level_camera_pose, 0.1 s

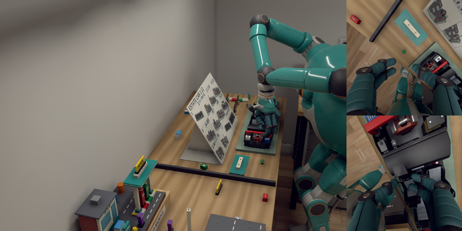R 412 812 1463, 11 99 -4, -79 11 60, 23, tips 0 -21 145, 12 22 147, -12 16 145. L 330 716 1234, 0 100 0, -36 0 93, 34, tips 0 26 145, 12 -25 146, -12 -25 147. Base. Camera 1688, -3 46 89, 100 6 0
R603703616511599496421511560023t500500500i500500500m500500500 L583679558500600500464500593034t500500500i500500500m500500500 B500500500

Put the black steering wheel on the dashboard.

R603703616511599496421511560008t500505498i500494498
